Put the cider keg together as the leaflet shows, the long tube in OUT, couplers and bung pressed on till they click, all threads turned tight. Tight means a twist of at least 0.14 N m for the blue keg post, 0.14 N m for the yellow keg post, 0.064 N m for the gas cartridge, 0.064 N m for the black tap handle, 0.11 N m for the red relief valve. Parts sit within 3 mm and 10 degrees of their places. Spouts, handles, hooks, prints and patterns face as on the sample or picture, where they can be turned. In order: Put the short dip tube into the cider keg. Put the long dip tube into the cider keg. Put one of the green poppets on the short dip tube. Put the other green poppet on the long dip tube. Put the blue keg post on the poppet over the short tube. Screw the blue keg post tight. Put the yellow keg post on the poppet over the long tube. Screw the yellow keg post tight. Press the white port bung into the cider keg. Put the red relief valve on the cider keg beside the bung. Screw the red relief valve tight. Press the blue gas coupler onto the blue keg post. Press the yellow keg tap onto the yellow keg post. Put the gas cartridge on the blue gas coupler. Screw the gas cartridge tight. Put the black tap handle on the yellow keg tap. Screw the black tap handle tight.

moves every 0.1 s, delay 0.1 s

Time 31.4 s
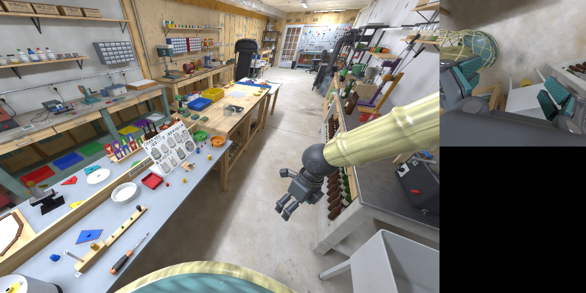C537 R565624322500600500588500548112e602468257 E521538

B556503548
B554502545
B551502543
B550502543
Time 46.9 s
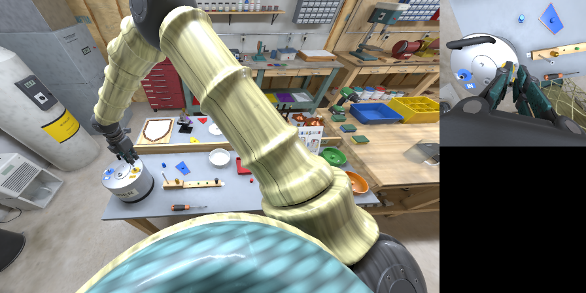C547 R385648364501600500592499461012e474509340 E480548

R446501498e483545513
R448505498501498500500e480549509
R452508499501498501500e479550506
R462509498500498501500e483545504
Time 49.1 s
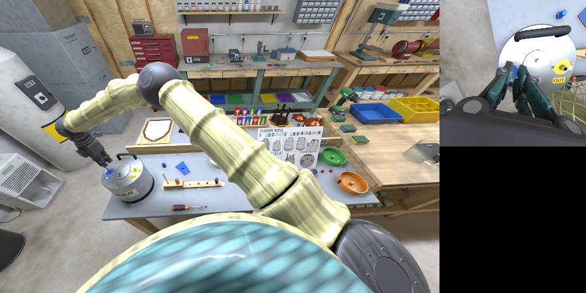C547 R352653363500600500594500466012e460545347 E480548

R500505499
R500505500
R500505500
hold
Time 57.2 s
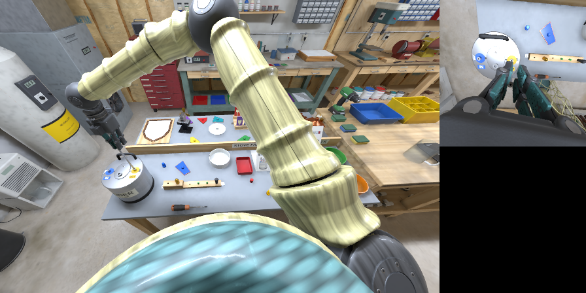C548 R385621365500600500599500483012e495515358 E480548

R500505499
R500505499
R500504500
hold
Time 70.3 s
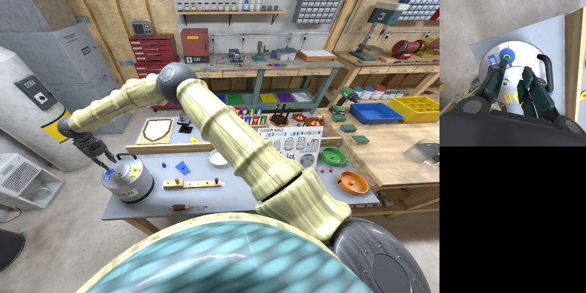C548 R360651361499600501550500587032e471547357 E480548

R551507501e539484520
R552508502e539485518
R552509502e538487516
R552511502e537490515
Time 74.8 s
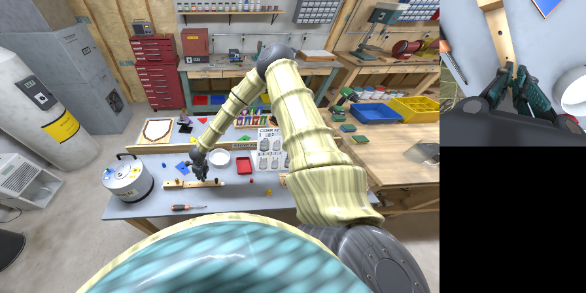C547 R470695365500600500544500590011e542542382 E480548

R453476497500493500500e472492495
R453475497500493500500e474493495
R454475497500493500500e473494494
R453475497500493500500e474496494
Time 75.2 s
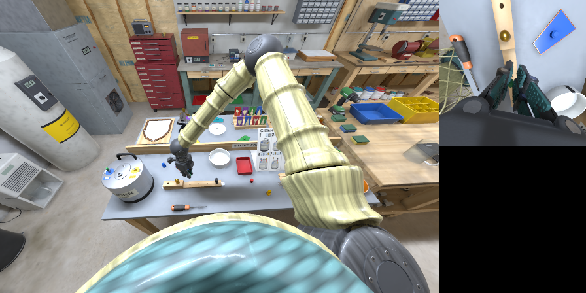C547 R447682364500600500533500594011e528537378 E480548

R453476497500493500500e475497494
R453476497500493501500e475498494
R453476497500493501500e474498493
R454476497500493500500e474500493
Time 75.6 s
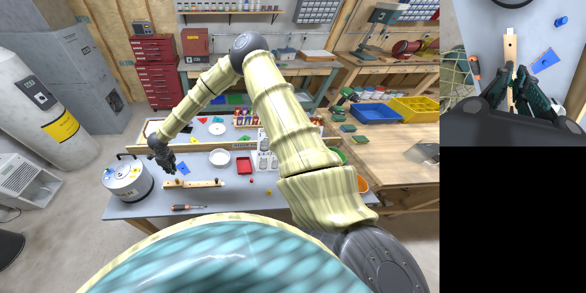C548 R429672363500600500524500597011e519536376 E480548

R453476497500493500500e473501492
R453476497500493500500e473501491
R452477497501493501500e471502490
R453480498501493501500e470504490
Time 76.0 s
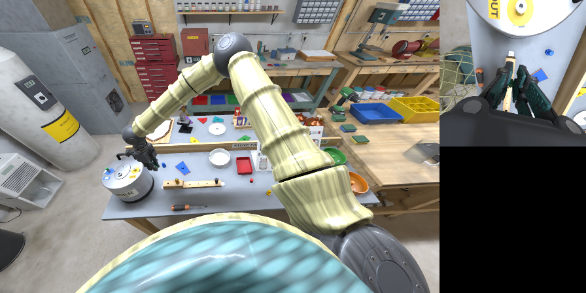C547 R408661361501600499513500599011e507536373 E480548

R454488497500494500500e469510490
R456496497500494500500e467514489
R464503498500495501500e473514491
R474503499501497501500e480512493
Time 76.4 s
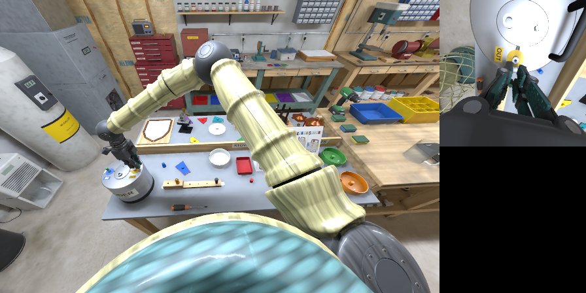C548 R385656360501600499502501600011e490542367 E480548

R488502499e490506496
hold
R500500500
hold
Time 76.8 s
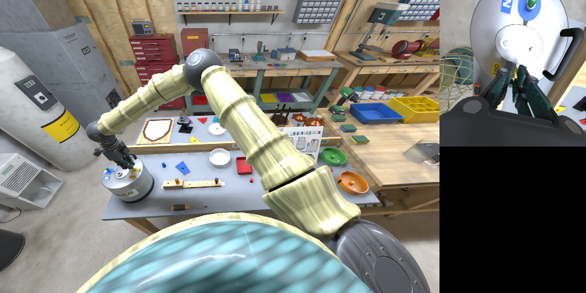C547 R380656360500600500500500600011e487543366 E480548

hold
R500502500
R501504501
R501506501
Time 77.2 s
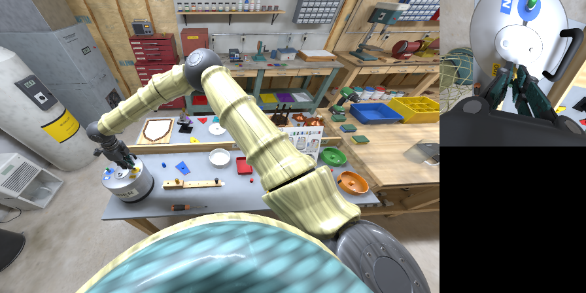C547 R380657360500600500500500600011e487543366 E480548

R500506501
R499505500
R500505500
R500505500
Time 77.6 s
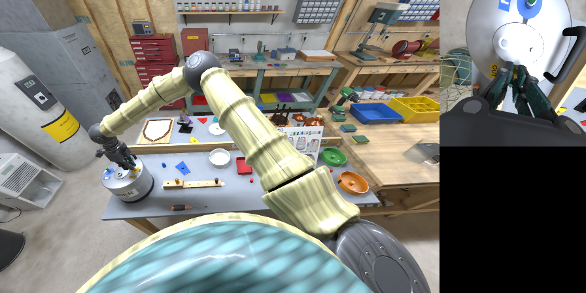C547 R380660360500600500500500600011e486545366 E480548

R500505500
hold
hold
hold
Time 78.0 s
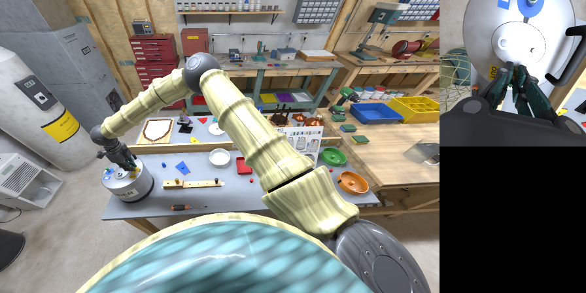C548 R380662360500600500500500600011e486546366 E480548

hold
R500500500500499500515
hold
hold
hold
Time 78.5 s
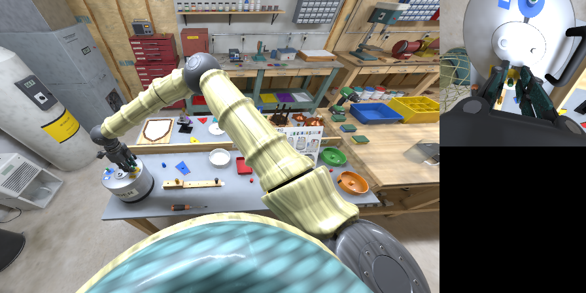C547 R380662360500600500499500600026e486546366 E480548

hold
hold
R500488500500498500500
R501475502499495500516e509489502
R507469512500491500500e517489506
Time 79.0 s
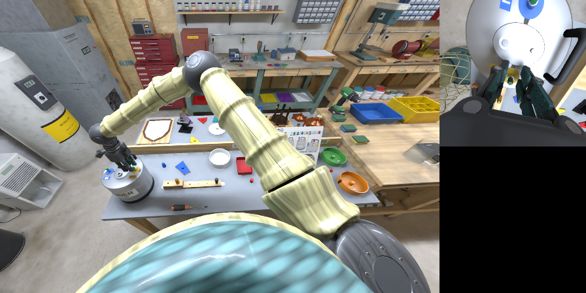C548 R380658361500600500497500600026e487545366 E480548

R514471523500488500500
R519481534500486500500
R521493541500486500500
R522505541500485500500e523512514
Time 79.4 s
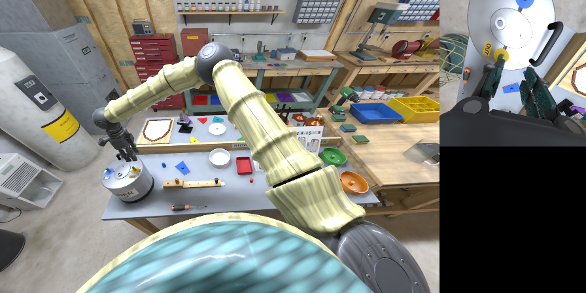C547 R387648372500600500478500598042e495540369 E480548

R520515538500484499500e521521514
R516529529500484499500
R512540522500484500500
R508545516501485500500e502530506
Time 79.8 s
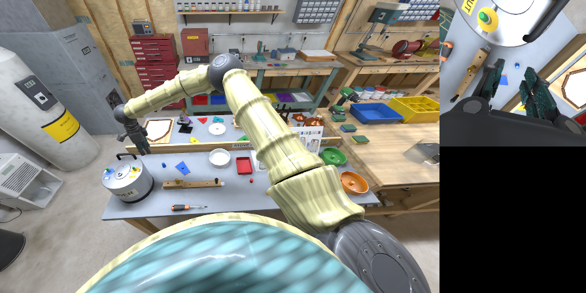C548 R395660388500600499453501588042e504552376 E480548

R506547513501486500500e500534505
R506547511501486500500e498532503
R507547511501486500500e497532502
R506544510500486500500e498531501
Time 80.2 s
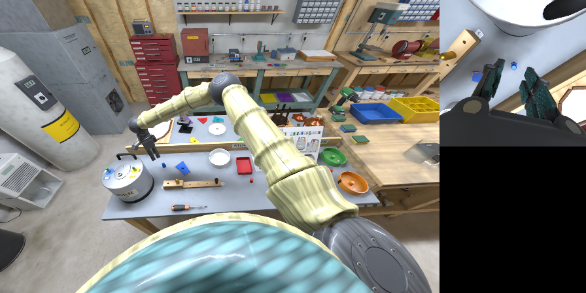C548 R398678393501600500437501577042e504563377 E480548

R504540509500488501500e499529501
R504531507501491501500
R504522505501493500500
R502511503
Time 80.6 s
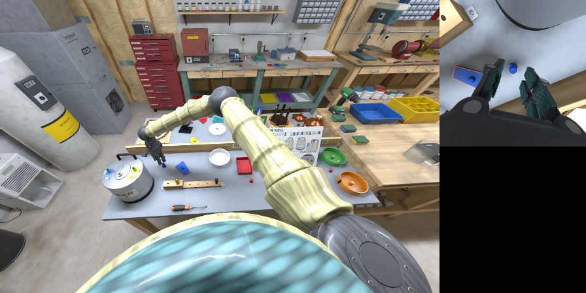C548 R400694397500600499425500566042e503576377 E480548

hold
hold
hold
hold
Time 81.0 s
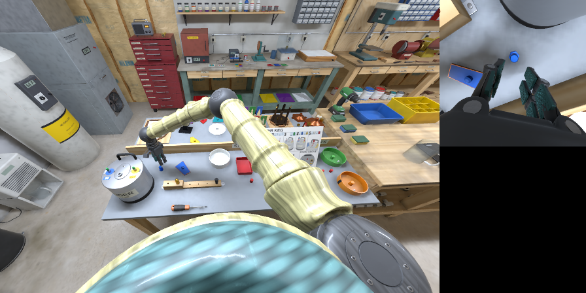C547 R400696397500600500423500564042e502578377 E480548

hold
R498490497500495500500
R496479494500490500500e504488502
R495469491500487500500e506485502
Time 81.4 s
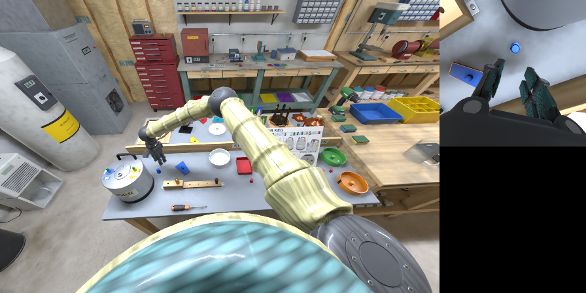C548 R400693396500600500420500560042e503576377 E480548

R495466489500484500500
R493463488500483500500
R493462488500483500500
R493464488500484500500e502482500
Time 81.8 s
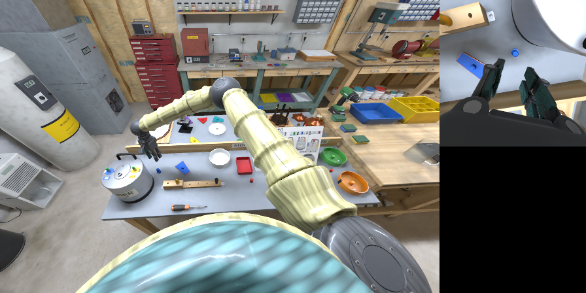C548 R397677392500600500408500539042e504567378 E480548

R495468489500485499500e504487500
R496475493500488499500e501489499
R497482495499491500500e500490499
R498490497e499493499
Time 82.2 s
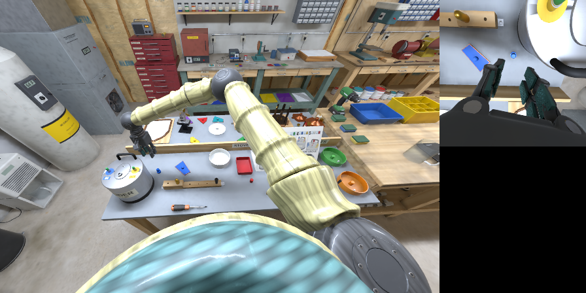C548 R395665388500600500402500519042e505560377 E480548

Re500499500
hold
hold
R500512500
